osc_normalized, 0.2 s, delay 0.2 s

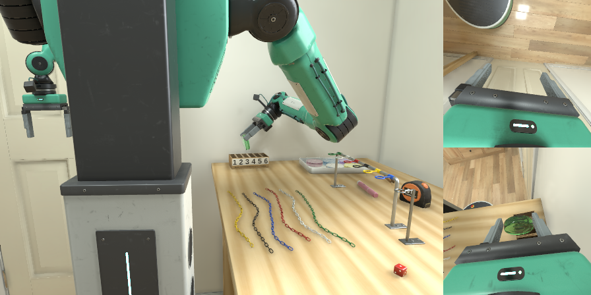R 606 -252 137, -8 75 -65, 99 10 -1, 65. L 315 388 202, 0 0 -100, 0 100 0, 110. Base. Camera -571 -141 333, 98 -1 -20, -1 -100 -1

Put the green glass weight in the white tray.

[-0.047, -0.207, -0.019, -0.239, -0.012, -0.014, 0.00, 0.000, -0.002, 0.001, 0.000, 0.000, 0.000, -1.00, 0.000, 0.000, 0.000]
